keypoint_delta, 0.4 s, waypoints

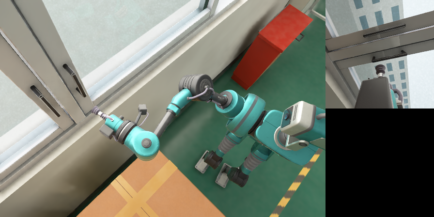R -151 607 257, -83 -1 56, 1 -100 -1, 40. Camera 1969, 7 91 40, 100 -7 0

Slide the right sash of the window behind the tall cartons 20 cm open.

R477505515493475498503475490
